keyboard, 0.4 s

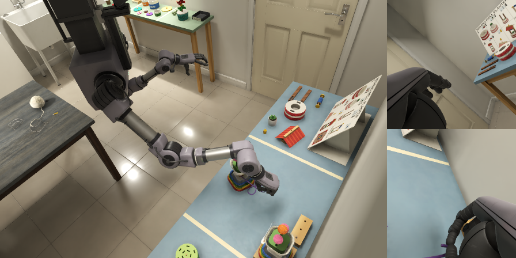R 181 1029 560, -12 98 -14, 99 12 -2, 0, tips 16 39 109, 21 51 110, 5 45 64, -12 42 57, -28 40 52. L -93 931 1374, 46 87 20, -88 47 -1, 96, tips 15 22 118, 27 -115 120, 5 -117 119, -17 -116 115, -42 -112 96. Base. Camera 1151, -9 73 68, 99 13 0

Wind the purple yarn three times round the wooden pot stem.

R> d1
